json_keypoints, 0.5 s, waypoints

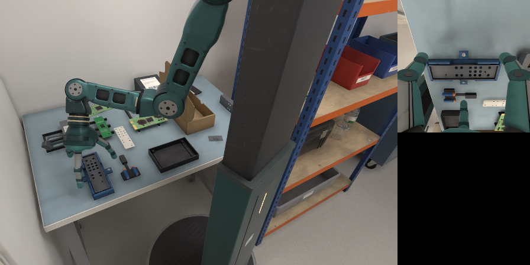R 320 273 886, 0 -1 -100, 68 -74 1, 148, tips 0 -84 153, 72 42 153, -72 42 153. Base. Camera -324 528 1555, 48 -61 -64, -75 -66 7
{"arm": {"points": [319.7, 274.6, 1005.7, 263.1, 335.1, 885.0, 376.8, 211.6, 886.5], "thumb": [0.0, -83.5, 152.9], "index": [72.1, 41.6, 152.9], "middle": [-72.2, 41.7, 152.9]}, "base": [0.0, 0.0, 0.000]}

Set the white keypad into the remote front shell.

{"arm": {"points": [323.3, 266.0, 1017.6, 274.3, 323.2, 896.9, 372.8, 206.3, 898.3], "thumb": [0.0, -71.8, 152.5], "index": [63.5, 36.8, 152.7], "middle": [-62.8, 37.1, 152.6]}, "base": [-0.2, 0.0, 0.000]}
